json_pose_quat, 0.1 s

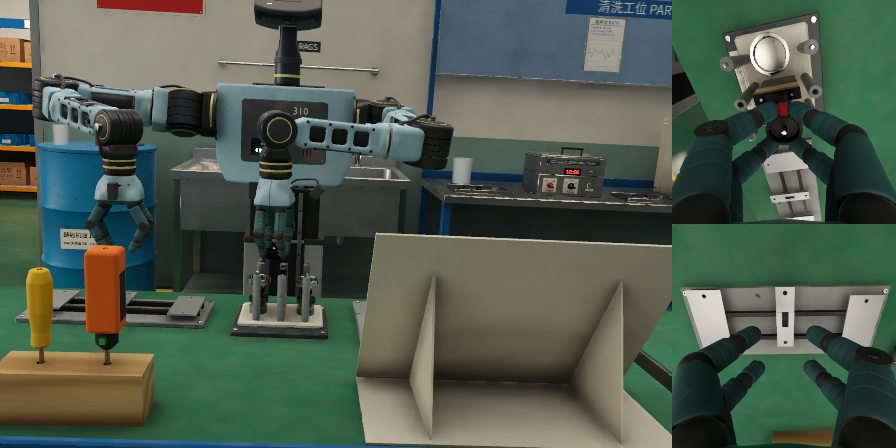R 389 -294 126, 0 0 -100, 0 100 0, 39, tips 18 -28 131, 19 27 131, -19 27 131, -19 -27 131. L 433 1 138, 0 1 -100, 98 -19 -1, 7, tips 19 11 131, 19 -12 130, -19 -12 131, -19 13 130. Base. Camera 1563 62 415, -98 4 -19, 4 100 5
{"right": {"position": [0.389, -0.294, 0.126], "rotation": [0.000, -0.002, -1.000, -0.001], "gripper": 0.039, "thumb": [0.018, -0.028, 0.131], "index": [0.019, 0.027, 0.131], "middle": [-0.019, 0.027, 0.131], "ring": [-0.019, -0.027, 0.131]}, "left": {"position": [0.433, 0.001, 0.138], "rotation": [0.006, -0.772, -0.636, -0.003], "gripper": 0.007, "thumb": [0.019, 0.011, 0.131], "index": [0.019, -0.012, 0.130], "middle": [-0.019, -0.012, 0.131], "ring": [-0.019, 0.013, 0.130]}, "base": [0.000, 0.000, 0.000]}

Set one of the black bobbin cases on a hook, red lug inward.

{"right": {"rotation": [0.000, -0.002, -1.000, -0.002], "thumb": [0.019, -0.028, 0.131], "index": [0.019, 0.028, 0.131], "middle": [-0.019, 0.028, 0.131]}, "left": {"position": [0.428, -0.025, 0.115], "rotation": [0.002, -0.713, -0.701, -0.002], "gripper": 0.000, "thumb": [0.019, 0.005, 0.128], "index": [0.019, -0.004, 0.126], "middle": [-0.019, -0.001, 0.126], "ring": [-0.019, 0.003, 0.126]}}
